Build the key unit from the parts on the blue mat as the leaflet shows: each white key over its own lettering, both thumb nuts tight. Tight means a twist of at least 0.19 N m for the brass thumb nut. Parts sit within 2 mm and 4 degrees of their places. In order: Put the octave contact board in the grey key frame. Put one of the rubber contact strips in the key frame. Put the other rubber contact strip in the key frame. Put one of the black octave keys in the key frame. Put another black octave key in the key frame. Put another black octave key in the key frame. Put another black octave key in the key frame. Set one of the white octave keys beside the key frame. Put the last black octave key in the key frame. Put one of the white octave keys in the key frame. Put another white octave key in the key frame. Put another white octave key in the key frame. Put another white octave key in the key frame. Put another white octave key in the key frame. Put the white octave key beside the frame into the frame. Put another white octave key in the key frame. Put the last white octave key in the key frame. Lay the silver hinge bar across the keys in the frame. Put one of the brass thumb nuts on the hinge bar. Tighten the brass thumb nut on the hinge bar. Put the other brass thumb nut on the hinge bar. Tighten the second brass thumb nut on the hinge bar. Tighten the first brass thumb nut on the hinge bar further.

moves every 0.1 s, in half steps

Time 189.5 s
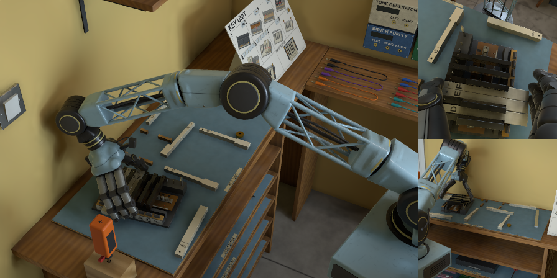C542 R447788521550585485483492402152t500401672i530598673m500595674r470600672e523697517

hold
hold
Rt500501500
Rr500499500
Rt500499500r500501500
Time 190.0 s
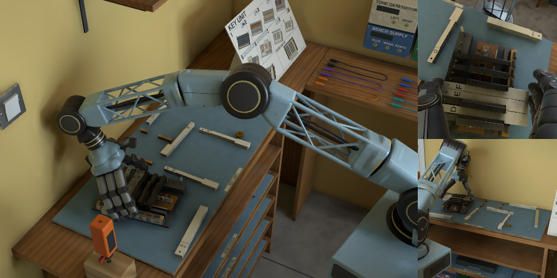C542 R447788521550585485483492402152t500400671i530598673m500595674r470600672e523697517

Ri500501499m500501499r500501499
Rt500499499i500502499m500502499r500501499
Rt500499499r500501499
Rt500498499i500502499m500502499r500502499
Rt500497498m500502498
Rt500497498i500502499m500504498
